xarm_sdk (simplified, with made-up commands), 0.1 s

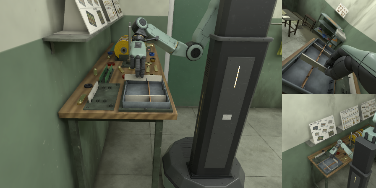R -128 475 85, -7 4 -100, -100 5 8, 0, tips 19 46 149, 31 63 150, 8 65 149, -13 52 67. Base. Camera -1053 483 407, 90 -2 -43, -1 -100 2
arm.set_servo_cartesian([-127.9, 475.2, 84.7, 175.6, 1.9, -93.2])
arm.set_gripper_position(0)
arm.move_thumb(19.2, 46.3, 148.5)
arm.move_index(31.4, 63.0, 150.0)
arm.move_middle(7.5, 64.8, 149.2)
arm.move_ring(-13.4, 52.2, 67.1)
base.move(0.0, 0.0, 0.0)

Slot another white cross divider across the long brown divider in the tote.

arm.set_servo_cartesian([-128.1, 468.9, 83.5, 175.6, 1.9, -90.2])
arm.move_thumb(22.0, 65.7, 141.4)
arm.move_index(28.4, 51.9, 145.3)
arm.move_middle(7.0, 56.5, 145.2)
arm.move_ring(-13.4, 52.3, 67.1)
